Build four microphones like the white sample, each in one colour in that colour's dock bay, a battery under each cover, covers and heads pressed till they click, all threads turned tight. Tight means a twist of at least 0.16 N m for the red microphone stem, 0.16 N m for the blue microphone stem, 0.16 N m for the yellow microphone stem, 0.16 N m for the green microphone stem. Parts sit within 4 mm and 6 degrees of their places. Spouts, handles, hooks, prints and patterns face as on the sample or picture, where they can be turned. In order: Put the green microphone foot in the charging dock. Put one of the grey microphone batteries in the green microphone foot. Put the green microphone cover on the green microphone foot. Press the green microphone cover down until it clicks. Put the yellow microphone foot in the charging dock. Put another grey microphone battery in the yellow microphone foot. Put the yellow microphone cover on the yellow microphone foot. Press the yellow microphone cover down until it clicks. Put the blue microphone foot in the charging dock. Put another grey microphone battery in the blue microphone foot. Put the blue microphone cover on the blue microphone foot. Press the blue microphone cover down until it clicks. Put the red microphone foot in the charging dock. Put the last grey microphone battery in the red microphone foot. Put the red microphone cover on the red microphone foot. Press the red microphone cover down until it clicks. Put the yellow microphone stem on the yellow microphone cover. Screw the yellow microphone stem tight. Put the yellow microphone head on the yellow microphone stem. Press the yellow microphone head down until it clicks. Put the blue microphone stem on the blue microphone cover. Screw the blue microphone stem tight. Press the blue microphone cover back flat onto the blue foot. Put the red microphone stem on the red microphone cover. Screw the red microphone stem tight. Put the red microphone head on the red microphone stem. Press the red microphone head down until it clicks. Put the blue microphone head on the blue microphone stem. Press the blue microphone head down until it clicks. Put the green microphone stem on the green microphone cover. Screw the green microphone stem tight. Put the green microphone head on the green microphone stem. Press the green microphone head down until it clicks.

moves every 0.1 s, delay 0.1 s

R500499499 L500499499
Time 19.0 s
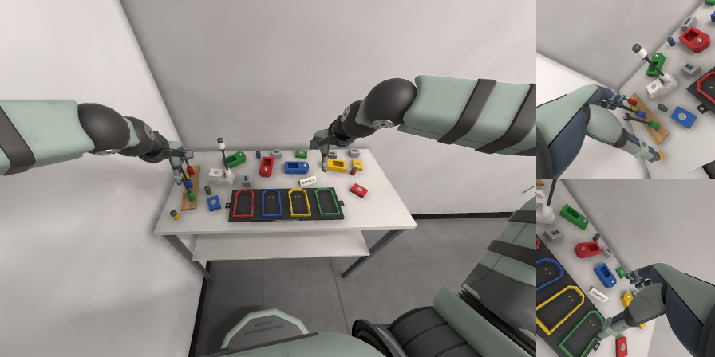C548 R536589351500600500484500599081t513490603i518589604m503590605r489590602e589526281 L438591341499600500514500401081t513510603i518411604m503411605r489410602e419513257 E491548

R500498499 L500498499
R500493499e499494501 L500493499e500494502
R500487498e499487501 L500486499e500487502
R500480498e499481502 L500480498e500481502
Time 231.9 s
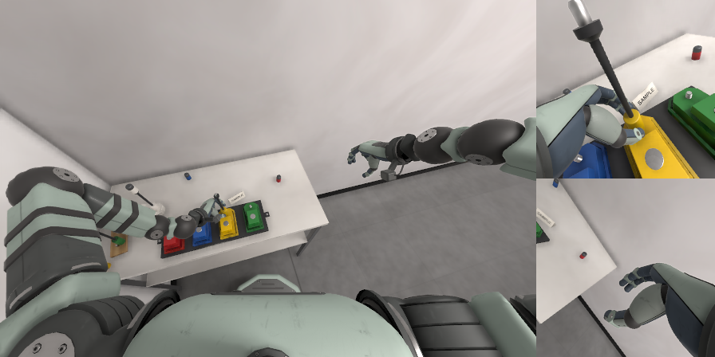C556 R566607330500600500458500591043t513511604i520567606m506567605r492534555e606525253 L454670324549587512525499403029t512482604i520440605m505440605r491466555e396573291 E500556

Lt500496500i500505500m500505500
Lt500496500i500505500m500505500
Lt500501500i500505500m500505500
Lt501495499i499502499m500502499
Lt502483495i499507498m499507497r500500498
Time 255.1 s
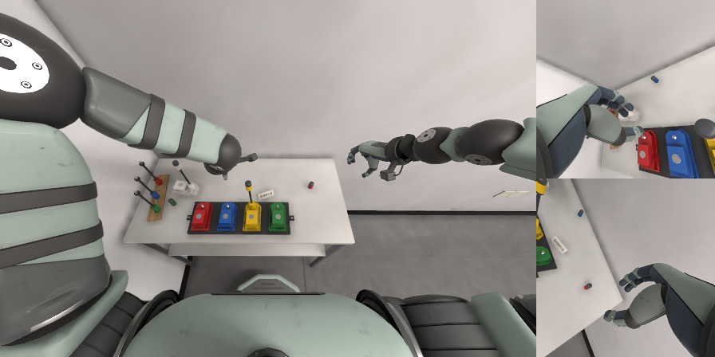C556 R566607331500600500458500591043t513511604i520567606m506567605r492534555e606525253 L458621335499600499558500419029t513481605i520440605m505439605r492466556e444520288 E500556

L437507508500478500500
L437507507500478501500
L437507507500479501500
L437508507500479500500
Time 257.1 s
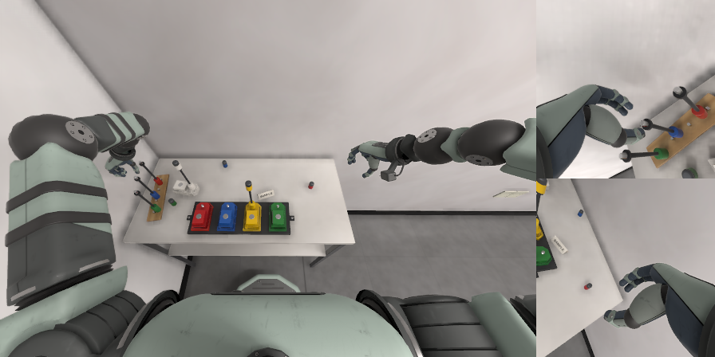C556 R566607330500600500458500591043t513511604i520567606m506567605r492534555e606525252 L370637348501600499599500516033t513483605i520438605m505438605r492466556e415552301 E500556

L501523498
L501522498
L501514498
hold
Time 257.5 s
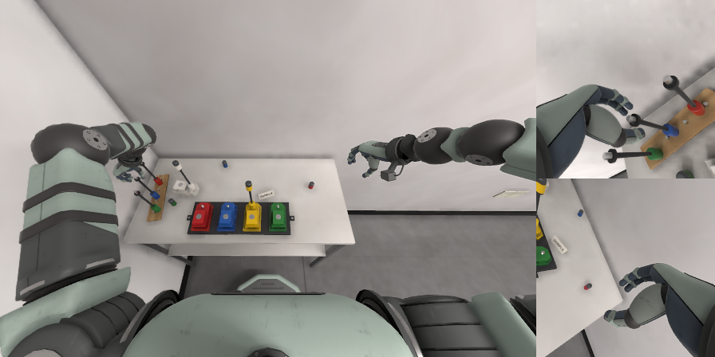C556 R566607330500600500458500591043t513511604i520567606m506567605r492534555e606525252 L370647348500600498599500516033t513483605i520438605m505438605r492466556e415558302 E500556

hold
hold
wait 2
L501498498
hold
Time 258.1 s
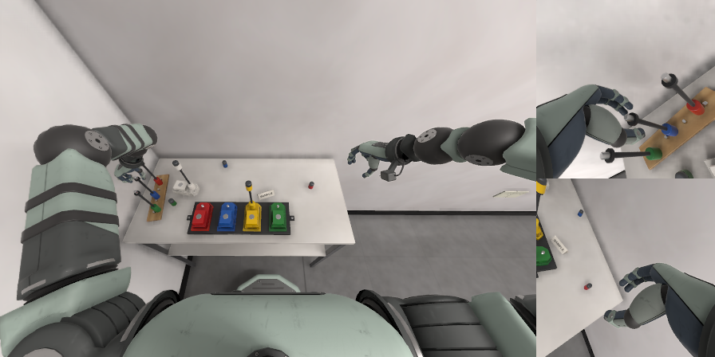C556 R566607330500600500458500591043t513511604i520567606m506567605r492534555e606525252 L370647348500600499599500516033t513483605i520438605m505438605r492466556e415559302 E500556

hold
hold
L499501499t500495500i500502500m500503500
Lt500494500i500504500m500505500
L499501499t500494500
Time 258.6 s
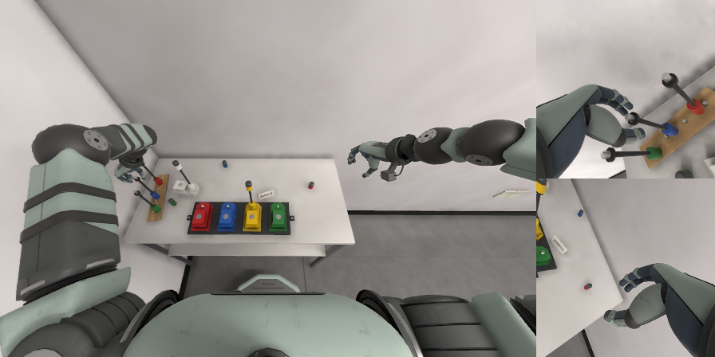C556 R566607330500600500458500591043t513511604i520567606m506567605r492534555e606525252 L370647348500600499599500516032t513483605i520438605m505438605r492466556e415558302 E500556

Lt500495500i500504500m500505500
Lt500495500i500504500m500505500
L500499499501500499500i500504500m500505500
Lt500495500i500504500m500505500
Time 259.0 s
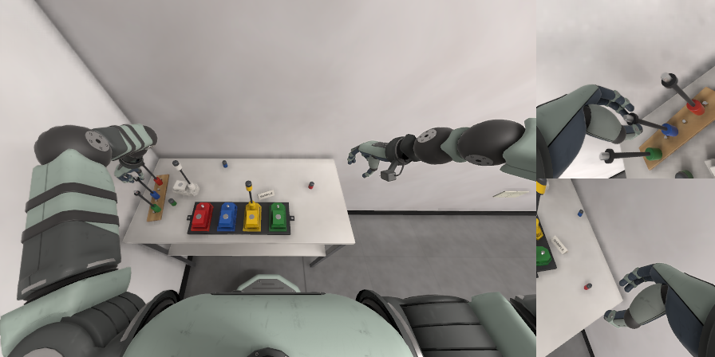C556 R566607330500600500458500591043t513511604i520567606m506567605r492534555e606525252 L370647348500600499599500516020t513476605i520443605m505444605r492466556e415559302 E500556

Lt499495500i500504500m500505500
Lt499500500i500504501m501500500
Lt500497499i499500500m500501499
Lt501492497i499501499m500503498r500500499
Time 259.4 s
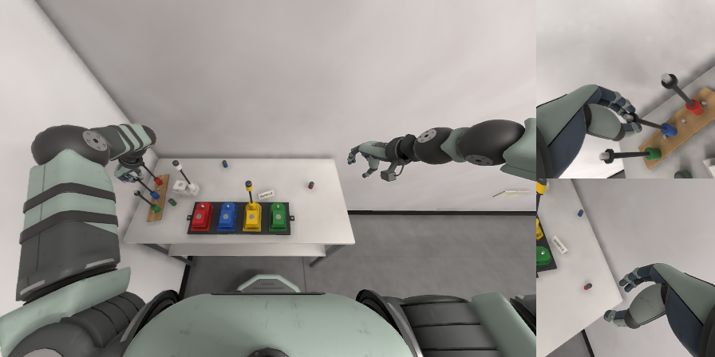C556 R566607330500600500458500591043t513511604i520567606m506567605r492534555e606525252 L370647348501600499599499516015t513474605i520447605m505447606r492466556e415558302 E500556

Lt502487496i499502498m500506498r500500497
Lt501490497m500505498
L500498498t501492498
L500491498t500492498i500504499r500500498
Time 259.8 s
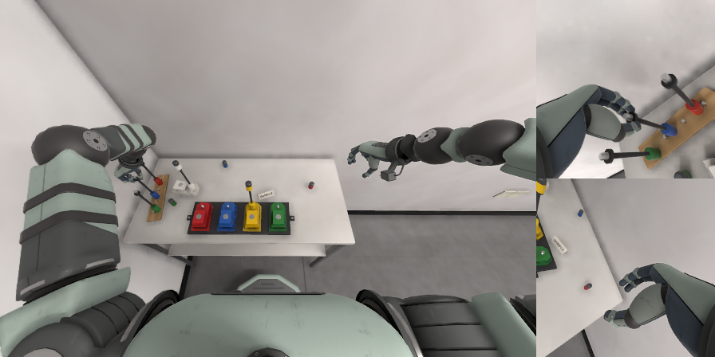C556 R566607330500600500458500591043t513511604i520567606m506567605r492534555e606525252 L370647348501600499599499516014t513472604i520446605m505447605r492466553e415558302 E500556

L502483498500499500500r500500498
L510475497500492500500
L522471495500482501500t500491497r500500498
L539475492500473500500t501490497i499504499r500500498
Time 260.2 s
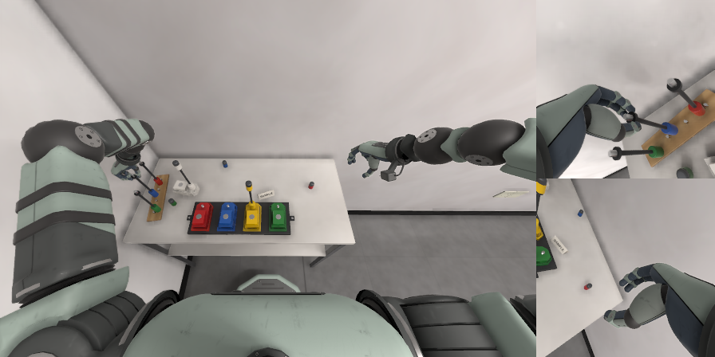C556 R566607330500600500458500591043t513511604i520567606m506567605r492534555e607525252 L372642348501600499598500520014t513473605i520446605m505447605r492466551e416555302 E500556

L554483489500466500500t501489497m500506498r500500498e541505515
L561490488499463500500t501488497i499505499r500499498e550508514
L562492488500462500500e551509513
L562494487500462500500e545508508
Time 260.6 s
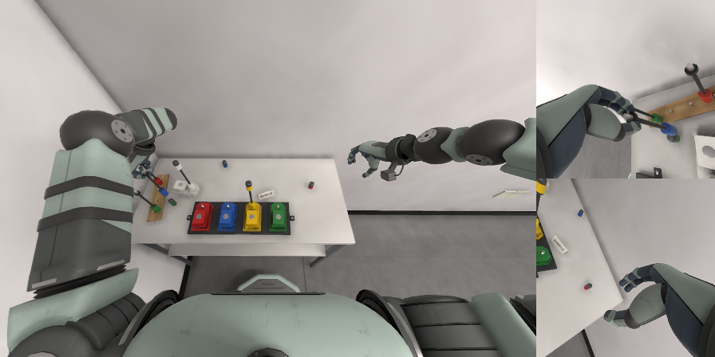C556 R566607330500600500458500591043t513511604i520567606m506567605r492534555e606525252 L391634344500600499580500560013t513472605i520446605m506447605r492466549e430554306 E500556

L561495486500462500500t501489496m499507497r500499499e538505504
L561496486499462499500e530500501
L560496485499462499500e519497499
L560496485499462499500e507492498
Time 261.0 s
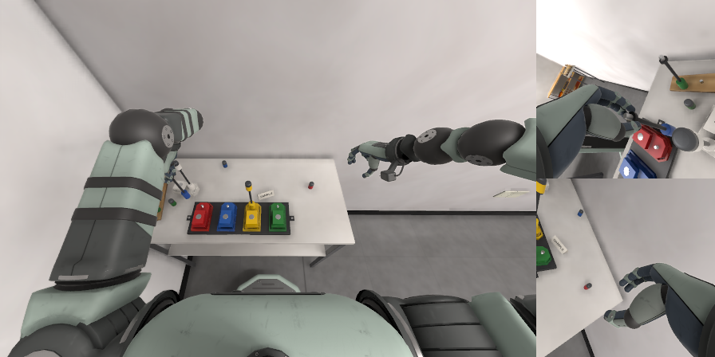C556 R566607330500600500458500591043t513511604i520567606m506567605r492534555e606525252 L416632339499600500538500593013t513472605i520446605m505447605r492465548e445555308 E500556

L560497486500462500500e492490497
L557499487500464500500e478491497
L553501487500466499500e465496497
L544505489500470499500e459505497
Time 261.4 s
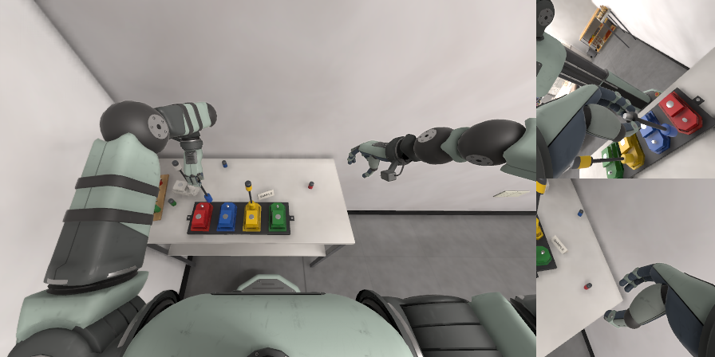C556 R566607330499600500458500591043t513511604i520567606m506567605r492534555e606525252 L440630334498600499486500599013t513472604i520446605m505447605r492464547e443550307 E500556

L534510492500475499500e461512497
L521509495500484499500
hold
Lt500490497m500506498r500499499
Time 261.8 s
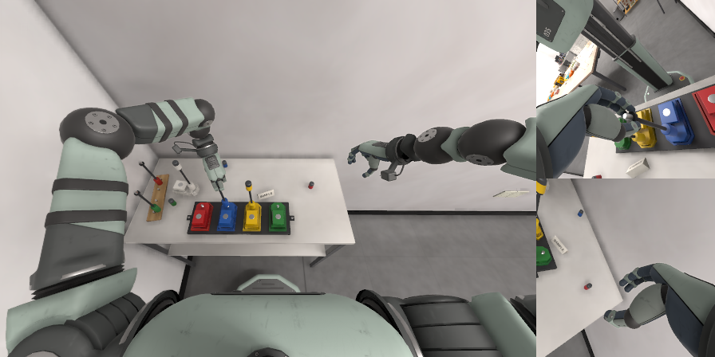C556 R566607330500600500458500591043t513511604i520567606m506567605r492534555e606525252 L456633332499600500454500589013t513472604i520446605m505447605r492464547e428553305 E500556

Lt500493498i499504499m500504499
hold
L499500498500499500500
L499502499500499501500m500505498r500500501
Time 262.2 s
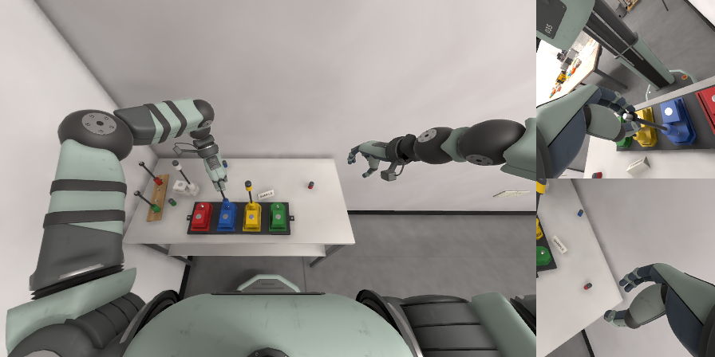C556 R566607330499600500458500591043t513511604i520567606m506567605r492534555e606525252 L456633332499600499453500588013t513472604i520446605m505447605r492463547e427553305 E500556

L499503500499500501500
L499503500499500501500
hold
L499501498
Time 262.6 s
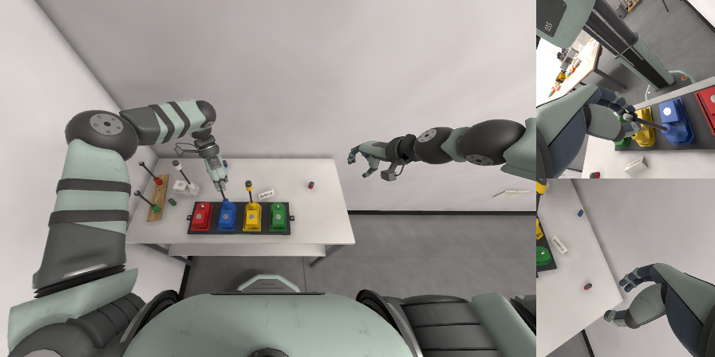C556 R566607330500600500458500591043t513511604i520567606m506567605r492534555e606525252 L456634332498600498452500588013t513473605i520446605m505447605r492463547e429554306 E500556

hold
hold
hold
hold
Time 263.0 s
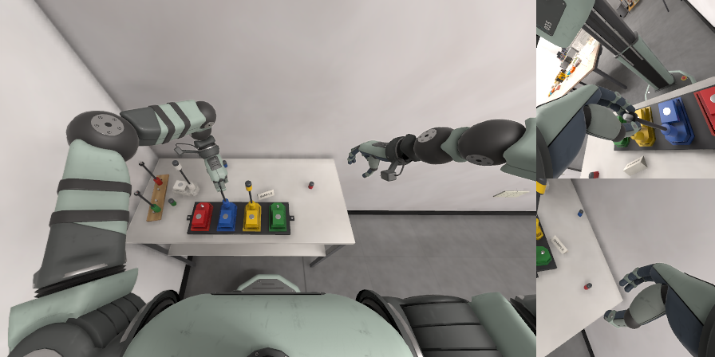C556 R566607330500600500458500591043t513511604i520567606m506567605r492534555e606525252 L456635332498600498452500588013t513473605i520446605m505447605r492463548e429555306 E500556

hold
L499500498
hold
hold
L498500498500500499500
